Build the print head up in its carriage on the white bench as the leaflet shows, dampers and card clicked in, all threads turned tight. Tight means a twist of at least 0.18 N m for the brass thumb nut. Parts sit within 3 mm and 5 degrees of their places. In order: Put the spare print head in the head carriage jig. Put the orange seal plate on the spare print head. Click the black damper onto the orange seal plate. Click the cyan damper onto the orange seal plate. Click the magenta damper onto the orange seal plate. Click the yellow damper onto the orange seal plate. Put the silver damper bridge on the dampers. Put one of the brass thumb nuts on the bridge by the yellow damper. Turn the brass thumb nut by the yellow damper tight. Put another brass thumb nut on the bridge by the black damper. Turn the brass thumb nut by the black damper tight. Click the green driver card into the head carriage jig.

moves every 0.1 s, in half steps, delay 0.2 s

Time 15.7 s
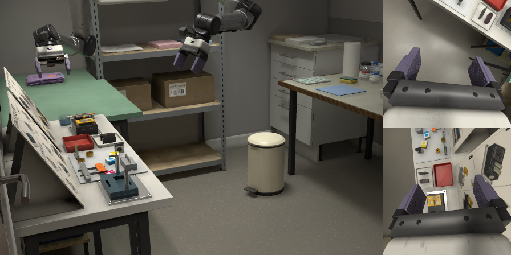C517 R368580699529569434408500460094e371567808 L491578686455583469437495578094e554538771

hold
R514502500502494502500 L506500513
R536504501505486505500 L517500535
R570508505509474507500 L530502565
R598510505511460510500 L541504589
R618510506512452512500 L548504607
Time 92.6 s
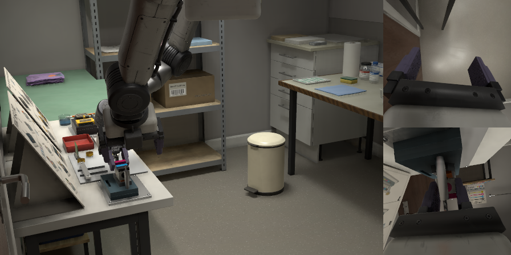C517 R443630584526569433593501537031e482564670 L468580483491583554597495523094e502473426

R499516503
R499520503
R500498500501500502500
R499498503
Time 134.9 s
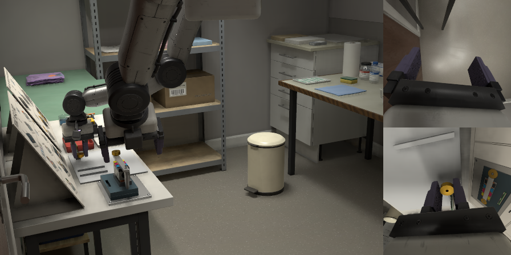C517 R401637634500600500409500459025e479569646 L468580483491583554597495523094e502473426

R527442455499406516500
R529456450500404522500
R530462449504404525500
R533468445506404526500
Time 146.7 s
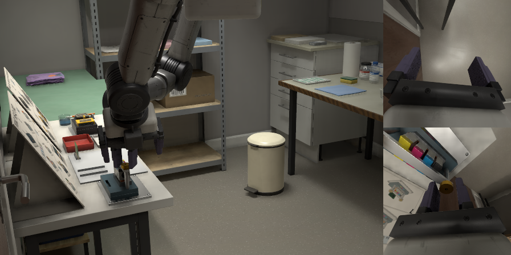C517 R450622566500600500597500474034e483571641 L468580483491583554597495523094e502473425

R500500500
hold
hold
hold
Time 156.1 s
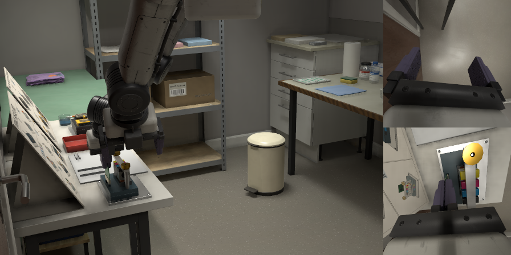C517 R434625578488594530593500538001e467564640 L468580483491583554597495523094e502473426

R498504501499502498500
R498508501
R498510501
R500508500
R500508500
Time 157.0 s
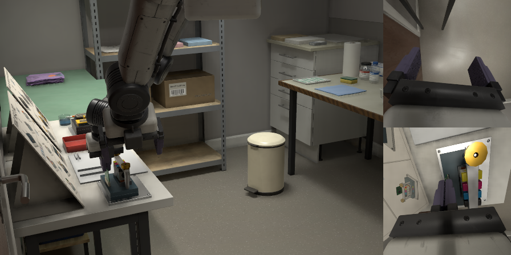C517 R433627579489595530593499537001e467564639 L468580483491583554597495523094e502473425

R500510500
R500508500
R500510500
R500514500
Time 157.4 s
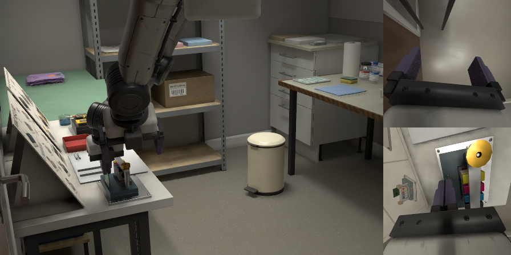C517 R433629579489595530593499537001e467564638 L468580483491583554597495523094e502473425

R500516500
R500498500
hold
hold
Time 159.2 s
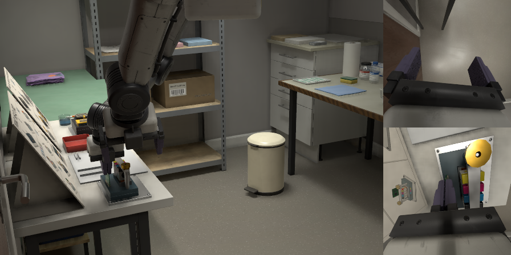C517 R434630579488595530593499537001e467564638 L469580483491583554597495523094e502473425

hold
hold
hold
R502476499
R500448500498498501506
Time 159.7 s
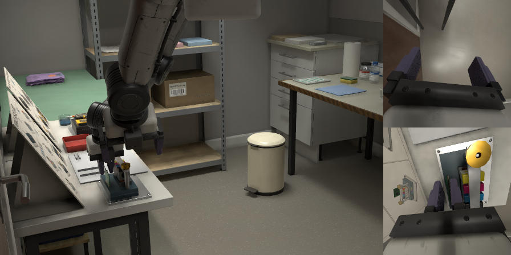C517 R433629579488595530593500537016e467564638 L468580483491583554597495523094e502473426

R499422503492492502500
R500414504487484500524
R504424507485478501500
R504444507483476502536
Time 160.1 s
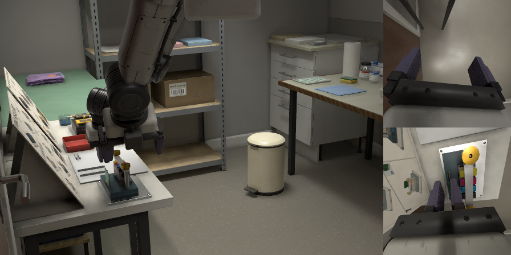C517 R434617579487596526591502541017e466563642 L468580483491583554597495523094e502473425

R504462509482476504500
R503468510482476504536
R504474512484476504500
R504478513483476506536
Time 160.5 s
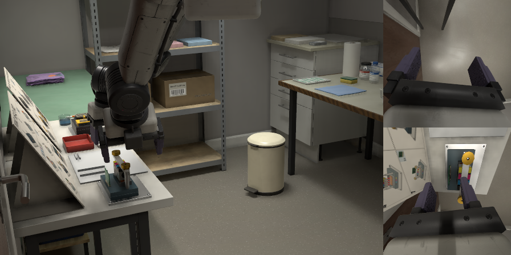C517 R434606581482598511583509555053e464561653 L468580483491583555597495523094e502473425

R507480514481474507500
R509480518480470510500
R509484522482472509500
R511490526484478508500
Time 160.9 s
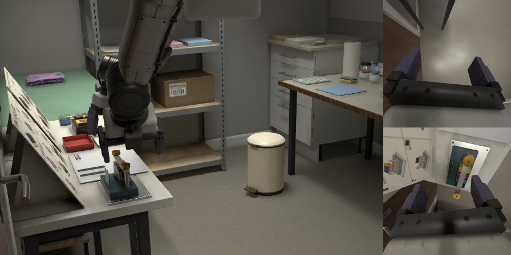C517 R435601583477597495571520567089e465558664 L468580483491583555597495523094e502473425

R508494516489486505500
hold
hold
R498500501
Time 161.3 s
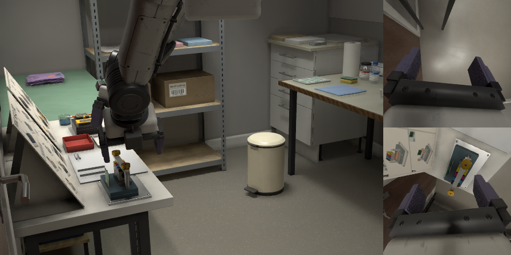C517 R437599587474595482560530574094e468554675 L468580483491583555597495523094e502473425

hold
hold
hold
hold
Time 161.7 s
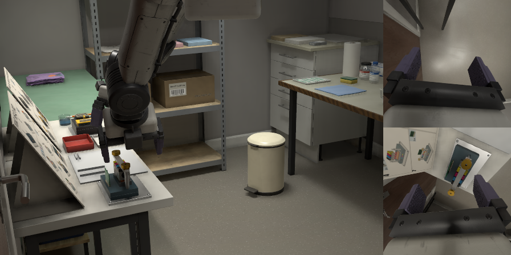C517 R437599587474595482560530574094e468554675 L468580483491583554597495523094e502473425

hold
hold
hold
hold
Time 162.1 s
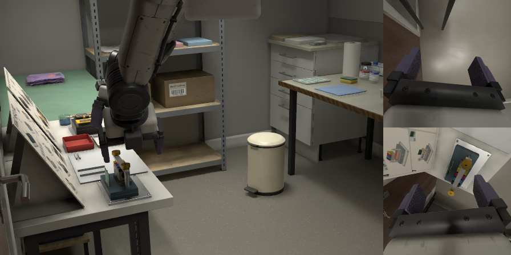C517 R437599587474595482560530574094e468554675 L468580483491583554597495523094e502473425

hold
hold
hold
hold
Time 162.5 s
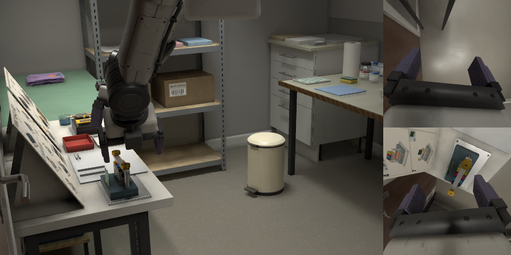C517 R437599587474595483560530574094e468554675 L468580483491583554597495523094e502473425

done
